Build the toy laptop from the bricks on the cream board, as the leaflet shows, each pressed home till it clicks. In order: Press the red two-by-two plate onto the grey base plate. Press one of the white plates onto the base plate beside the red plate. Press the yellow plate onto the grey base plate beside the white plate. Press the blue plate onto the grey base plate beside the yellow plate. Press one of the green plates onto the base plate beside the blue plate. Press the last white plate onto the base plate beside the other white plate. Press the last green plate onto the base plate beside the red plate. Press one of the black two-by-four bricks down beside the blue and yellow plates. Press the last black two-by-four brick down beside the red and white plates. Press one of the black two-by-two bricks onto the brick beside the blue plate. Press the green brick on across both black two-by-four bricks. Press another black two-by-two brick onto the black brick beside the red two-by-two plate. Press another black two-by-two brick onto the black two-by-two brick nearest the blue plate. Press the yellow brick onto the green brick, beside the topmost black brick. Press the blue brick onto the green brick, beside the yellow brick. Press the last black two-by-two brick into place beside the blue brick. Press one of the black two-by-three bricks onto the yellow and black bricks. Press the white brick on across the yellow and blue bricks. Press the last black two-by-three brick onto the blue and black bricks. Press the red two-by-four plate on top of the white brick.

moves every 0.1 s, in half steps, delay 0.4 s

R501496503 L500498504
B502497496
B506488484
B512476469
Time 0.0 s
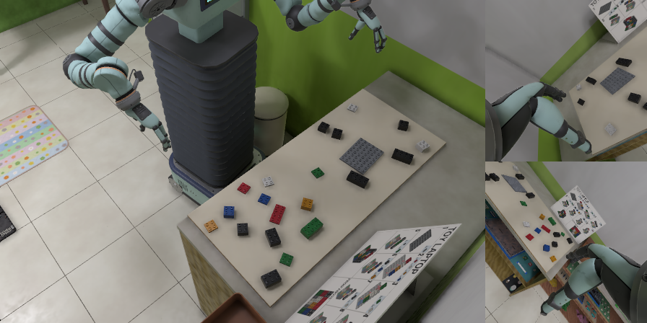C553 R441704427500600500578500437081t513490603i518589604m503590605e378693487 L599691516500600500422500563081t513510603i518411604m503410605e552702568

B517465456
R492508485 B521456445
L494498486 B524449436
B525445431
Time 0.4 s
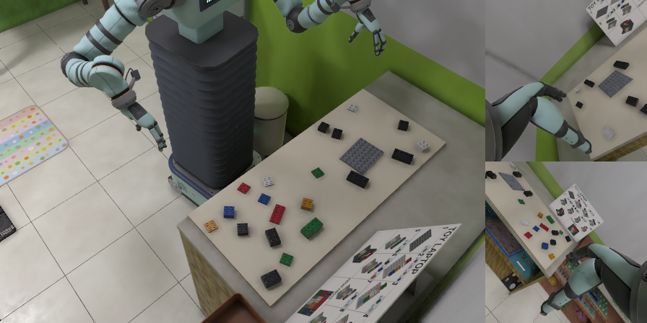C553 R437703426500600499576500434081t513490603i518589604m503590605e376693487 L597691510500600499425500566081t513510603i518411604m503410605e551702564

B525444430
B524447432
B522452438
B519459448
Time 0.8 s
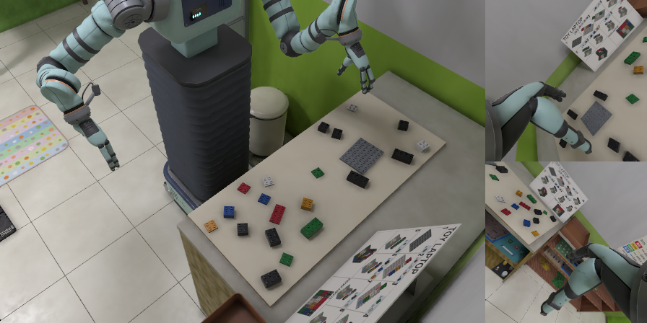C553 R406704410500600500563500422081t513490603i518589604m503590605e359693483 L579692464500600500437500578081t513510603i518411604m503410605e545702531

B515469461
B510481475
B504492490
hold
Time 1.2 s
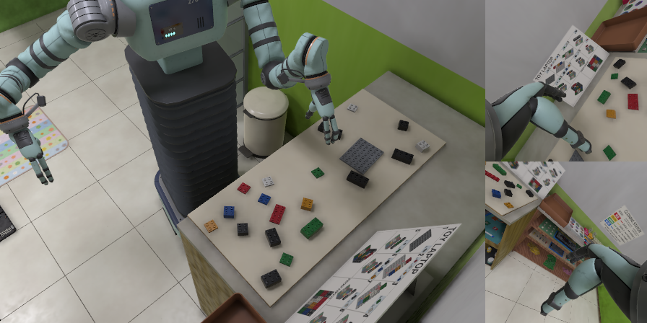C553 R369704402500600500546500411081t513490603i518589604m503590605e337693483 L549691421500600500454500589081t513510603i518411604m503410605e528702492

hold
hold
hold
hold
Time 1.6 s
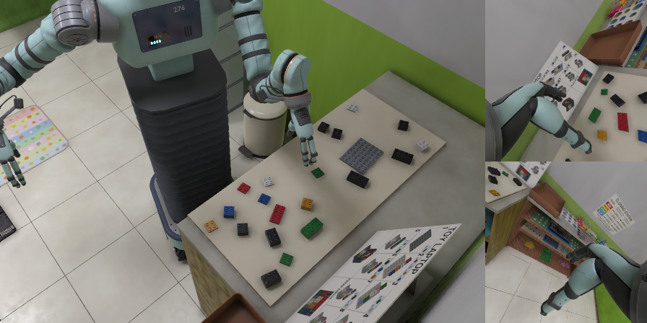C553 R357704401500600500541500409081t513490603i518589604m503590605e328693485 L538691408500600500459500591081t513510603i518411604m503410605e520703477

L496496498
hold
hold
hold
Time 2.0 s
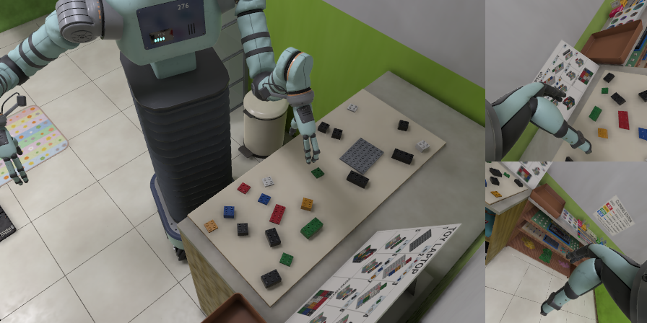C553 R358704402500600500541500409081t513490603i518589604m503590605e328693484 L539691409500600500459500591081t513510603i518411604m503410605e520702477

hold
Li499500500m500506500
Li498500500m500528495
Li496500500m501547477
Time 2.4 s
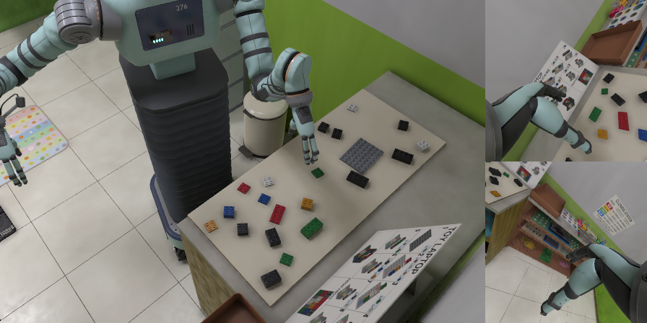C553 R358704402500600500541500409081t513490603i518589604m503590605e328693484 L538691409500600500459500591081t513510603i518411604m503410605e520702477

Li496500500m502543464
Lm503524467
Lm502508481
hold
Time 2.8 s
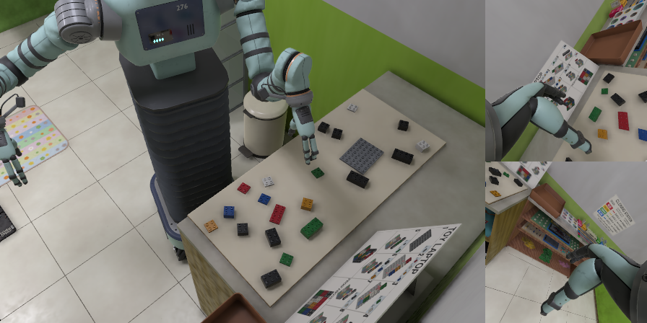C553 R357704401500600500541500409081t513490603i518589604m503590605e328693484 L538691409500600500459500591078t513510603i516411604m503429603e520702477

Lm500501495
Lm500500496
L499496502499502497500
L498492499498506495500
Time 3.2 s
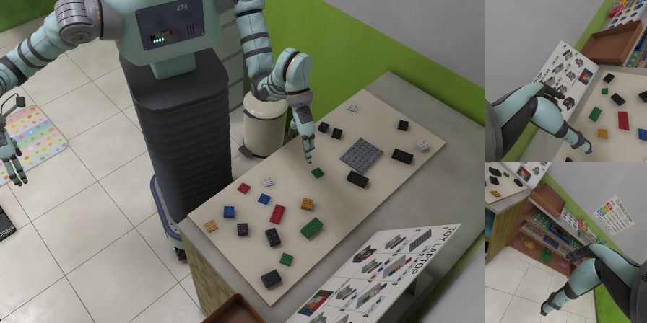C553 R358704402500600500541500409081t513490603i518589604m503590605e328693484 L538691409500600500459500591060t513511603i513412604m505463567e520702477

L498486495498512490500e504496497
L494480490498518483500e505492496
L491474486497524476500e509492496
L489470483496530469500e512490495
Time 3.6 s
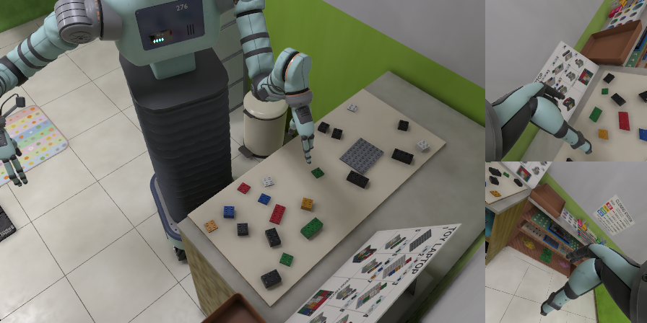C553 R358704402500600500541500409081t513490603i518589604m503590605e328693484 L538691409502600500460501592060t513511603i513412604m505463563e520702477

L486464479495534461500e514490494
L484458475495538454500e519486494
L481456472494544447500e522484493
L480450469494546438500e525482495
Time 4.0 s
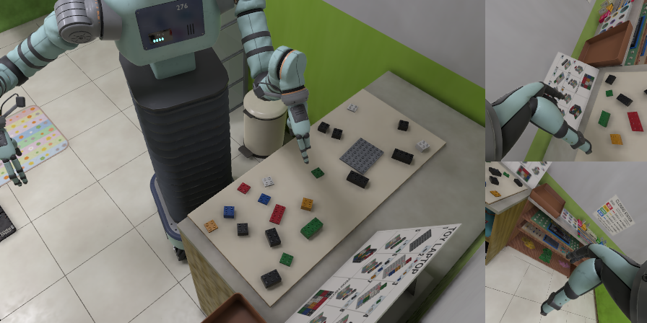C553 R358704402500600500541500409081t513490603i518589604m503590605e328693484 L537687406517599497476507597060t513511603i513412604m505463563e521701476

L482448466494546426500e531480496
L490444459488544415500e540478501
L495440454486542402500e550478508
L492436455485540388500e554474513
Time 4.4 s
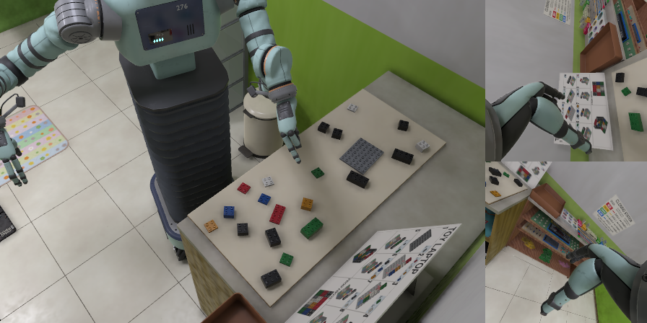C553 R358704402500600500541500409081t513490603i518589604m503590605e328693484 L534677399549585483510513599060t513511603i513412604m505463563e525697475

L479436459485542374500e559472517
L464444465485542361500e563470522
L461462475482536364500e566472530
L474492489477534384500e566476542
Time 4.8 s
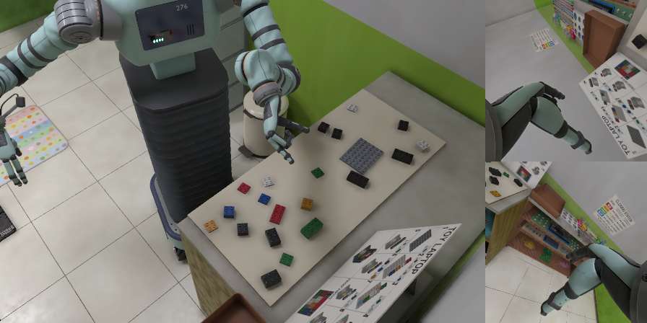C553 R358704402500600500541500409081t513490603i518589604m503590605e328693484 L532663388583535457546499589060t513511603i513412604m505463563e534693475

L488524498481538408500e565482552
L478540504486546427500e554482547
L417514512487564430500
L331472533481582420500
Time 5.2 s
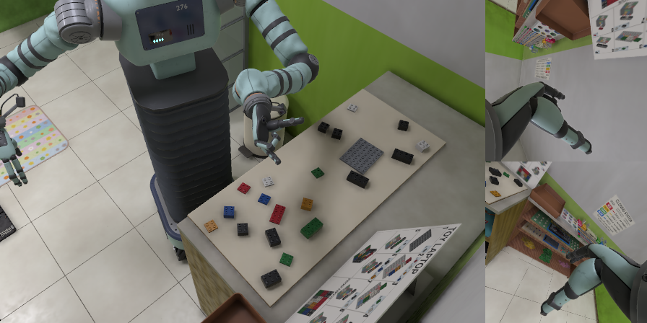C553 R358704402500600500541500409081t513490603i518589604m503590605e328693484 L524651380559450436548458577060t513511603i513412604m505463563e546686479

L285464561477590411500
L291494587479588403500e497420458
L330534603483582396500e494418460
L384568604489574392500e493418467
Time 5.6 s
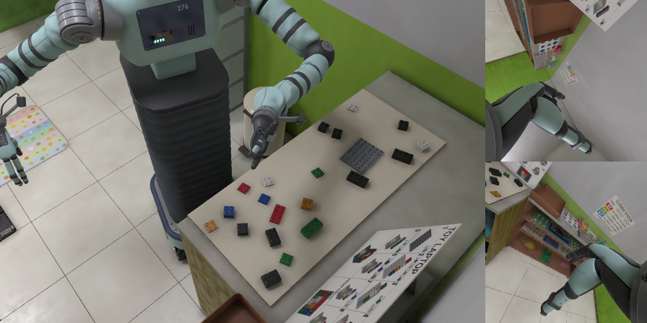C553 R358704402500600500541500409081t513490603i518589604m503590605e328693484 L508654381493425434546439564060t513511603i513412604m505463563e558681487

L437588598493564392500e490420472
L483590584493552392500e486416475
L516582567492544394500e481412476
L544566550492534396500e475416478
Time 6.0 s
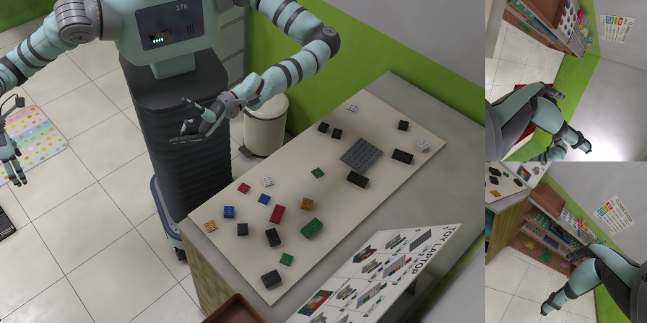C553 R357704401500600500541500409081t513490603i518589604m503590605e328693484 L464659401414456475528417549060t513511603i513412604m505463563e558664479

L565544535491524401500e473418483
L581526522490516407500e475418491
L588504513490508416500e473420495
L587488507490502425500e476434499
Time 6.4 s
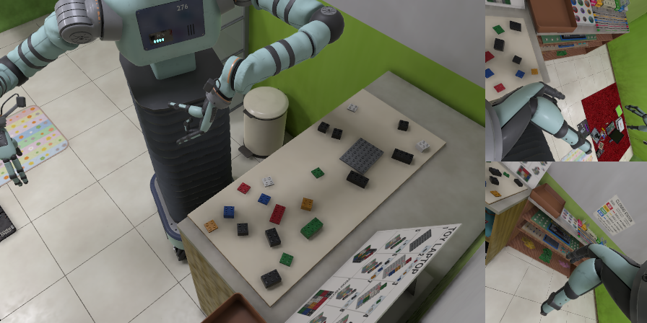C553 R358704402500600500541500409081t513490603i518589604m503590605e328693484 L462681418406532510478418552060t513511603i513412604m505463563e556647474

L580472504490496434500e472442497
L572468502490492443500e475448500
L560464502489492451500e477454501
L548464503489492460500e480462503
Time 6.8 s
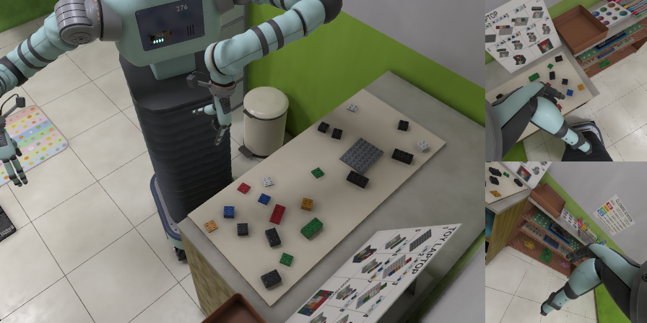C553 R358704402500600500541500409081t513490603i518589604m503590605e328693484 L481687422447584514438451561060t513511603i513412604m505463563e551630472

L537466503490492468500e483468502
L527474505492494476500e486476501
L516480504496496486500e491488500
L510488503497496494500
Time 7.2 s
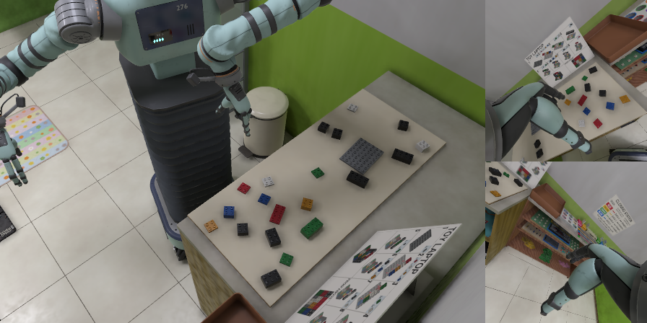C553 R358704402500600500541500409081t513490603i518589604m503590605e328693484 L497682422484599505421484559060t513511603i513412604m505463563e547619473

hold
hold
hold
hold
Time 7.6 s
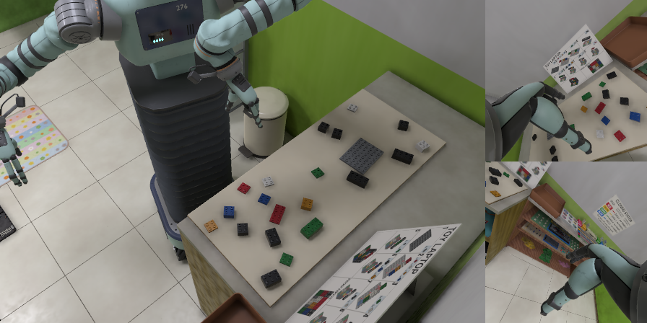C553 R358704402500600500541500409081t513490603i518589604m503590605e328693484 L503677422499600500417499556060t513511603i513412604m505463563e545614474

hold
L500496504
L501494507
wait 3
R501500503e495494502 L502502501
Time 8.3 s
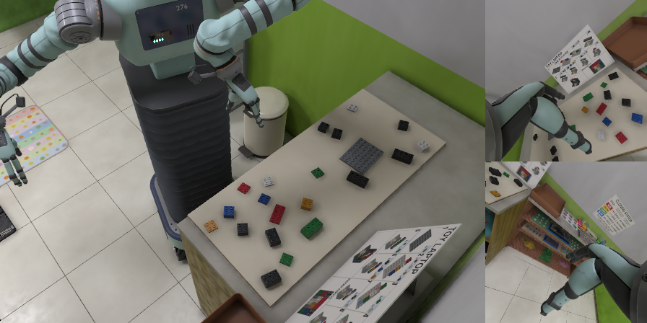C553 R358704402500600500541500409081t513490603i518589604m503590605e328693484 L503677422500600500417500556060t513511603i513412604m505463563e545614474

R501508503e485486508 L502510501e494500499
R501518503e481486510 L501518503e491504500
R501526503e482494509 L501526503e494514499
R501534503500500500500e485504508 L501536503e495524497
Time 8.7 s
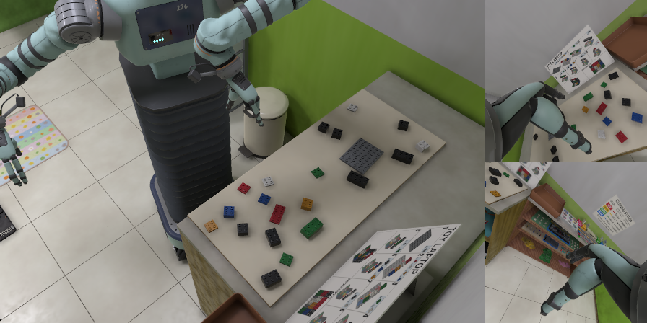C553 R358704402500600500541500409081t513490603i518589604m503590605e328693484 L503677422500600500417500556060t513511603i513412604m505463563e545613474

R502542501e487512507 L501544503502500501500e497532494
R502550501e491516509 L502550501e497536492
R501550503500500500500e494520508 L504550502e498538490
R503542504e497524505 L503542504e500538491
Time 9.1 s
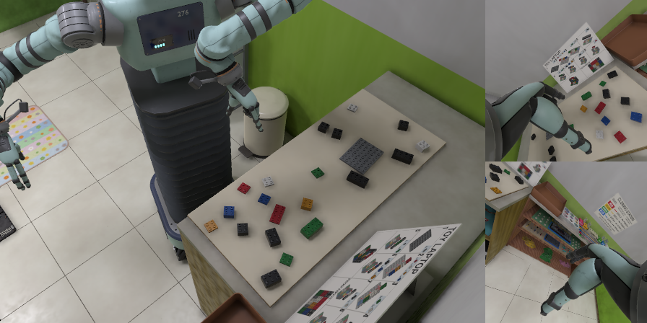C553 R357710402500600500541500409081t513490603i518589604m503590605e325691486 L503682422500600500417500556060t513511603i513412604m505463563e544615474

R503536504e498524504 L501538503e500536491
R501536503e498524504 L501538503e498534490
R501536503e499524502 L501536503e500534491
R501536503e499524502 L501536503e501536489
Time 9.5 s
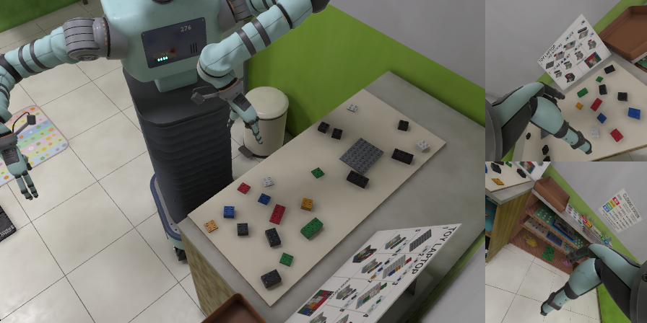C553 R358721401500600501541501409081t513490603i518589604m503590605e322694488 L504694422499600501417499556060t513511603i513412604m505463563e544623472

R501536503e501526503 L501538503e503536490
R501538503e502526501 L501538503e501538489
R501540503e502528501 L501540503e504540488
R501540503e504530502 L501542503e504542488
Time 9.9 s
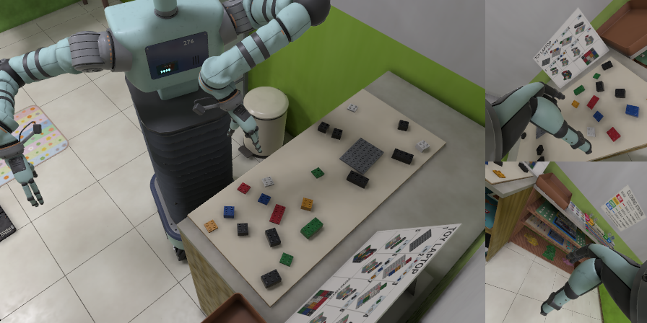C553 R358730401500600501541501409081t513490603i518589604m503590605e322700489 L503703422499600500417499556060t513511603i513412604m505463563e544631471

R501540503e504530500 L501542503e504542488
R501542503500500500500e504530500 L501542503e503542486
R501542503e506528501 L501540503e503540486
R501534503e504526500 L501534503e504536488
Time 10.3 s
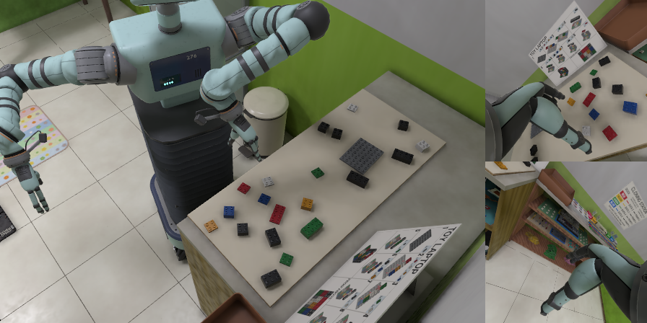C553 R358740401500600501541501409081t513490603i518589604m503590605e323705489 L503713421499600500417499556060t513511603i513412604m505463563e545640468

R501534503e506524501 L501534503e504538488
R500540504e508528502 L503542504e503542486
R501538503e508526502 L503540504e503540486
R501532503e506522501 L501532503e502536488
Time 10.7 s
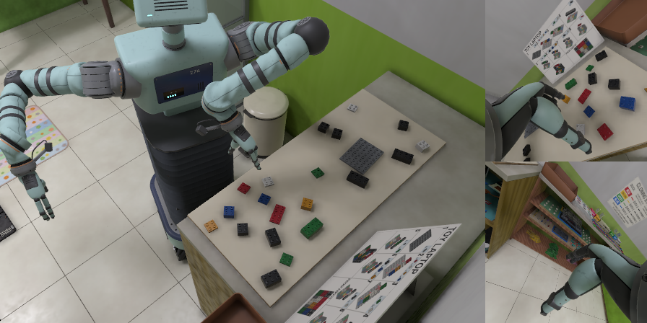C553 R358749401500600501541501409081t513490603i518589604m503590605e324712490 L503722421499600500417499556060t513511603i513412604m505463563e546649466

R501530503e509520500 L500528504e501534489
R500530504e509520500 L500528504e503536490
R501524503e511518501 L500524504e502534492
R501516503e508508502 L501516503e500524496
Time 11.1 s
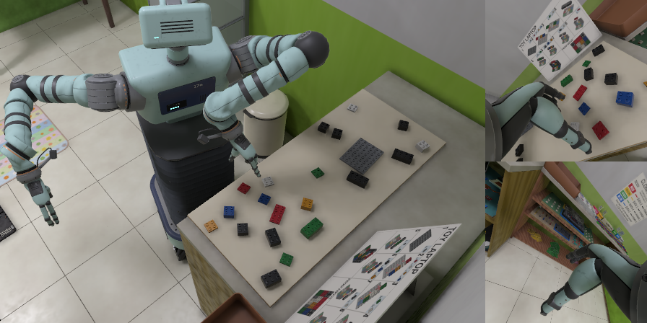C553 R358758401500600501541501409081t513490603i518589604m503590605e325718491 L504731421499600500417499556060t513511603i513412604m505463563e547657463

R501506503498500499500e505498503 L500506504e498512499
Re500490500 L500496504498500499500
L500498504
hold
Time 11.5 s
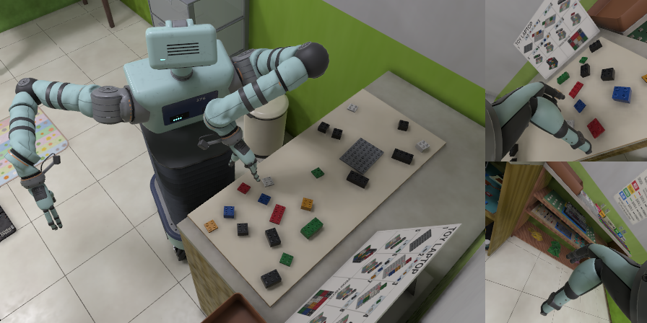C553 R358765401500600501541501409081t513490603i518589604m503590605e327722492 L503738422499600500417499556060t513511603i513412604m505463563e548664461

hold
hold
R501498503 L503504504t500495501i500505501
L502512505t500491500i500510496
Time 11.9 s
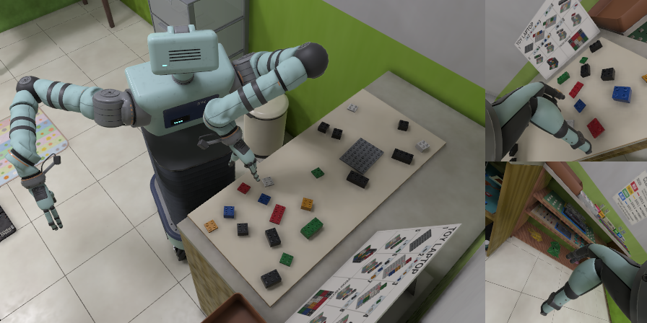C553 R358765402500600500541500409081t513490603i518589604m503590605e328720493 L503737422500600499417500556060t513511603i513412604m505463563e547665462

L501536507500502500500t500489496i500512492
L501560507t500487489i500509488
L500566504t500488487i500509488
L500562504t500491490i500503494
